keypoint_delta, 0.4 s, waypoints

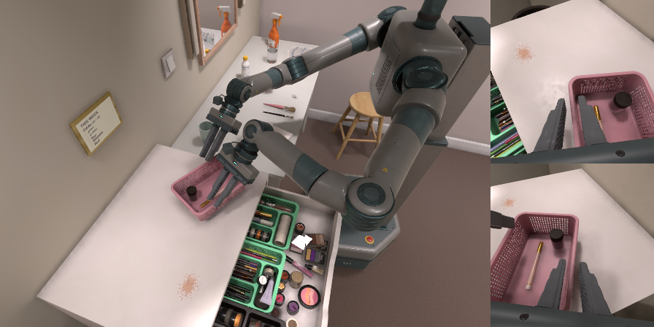R -140 747 700, -46 69 -56, -68 13 72, 23. L -95 748 511, -52 78 -35, -68 -13 72, 23. Camera 949, 0 75 66, 100 0 0

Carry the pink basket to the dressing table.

R502538496496500504505499496 L497538505503500494497498501
